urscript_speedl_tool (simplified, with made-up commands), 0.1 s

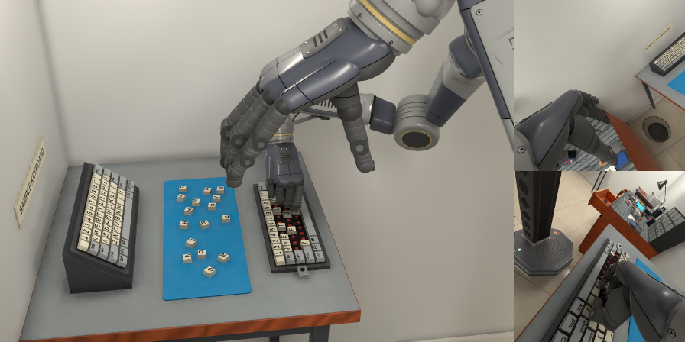R 71 731 1060, -1 100 6, 17 6 -98, 11, tips 17 28 107, 17 65 108, 7 43 74, -10 40 66, -22 39 59. L 40 276 469, 0 100 0, 100 0 1, 96, tips 15 12 123, 21 -106 124, 4 -106 125, -13 -107 122, -28 -104 102. Base. Camera 750, 0 52 85, 100 0 0

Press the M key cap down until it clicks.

right: speedl(in_tool([-0.032, -0.008, -0.047, -0.20, -0.04, 0.36]), a=5)
right: rq_move(224)
right: set_thumb([0.000, 0.000, 0.000])
right: set_index([0.004, -0.012, -0.005])
right: set_middle([0.000, 0.000, 0.000])
right: set_ring([0.000, 0.000, 0.000])
right: set_little([0.000, 0.000, 0.000])
left: speedl(in_tool([0.000, 0.000, 0.000, 0.00, 0.00, 0.00]), a=5)
left: rq_move(0)
left: set_thumb([0.000, 0.000, 0.000])
left: set_index([0.000, 0.000, 0.000])
left: set_middle([0.000, 0.000, 0.000])
left: set_ring([0.000, 0.000, 0.000])
left: set_little([0.000, 0.000, 0.000])
set_base([0.000, 0.000, 0.00])
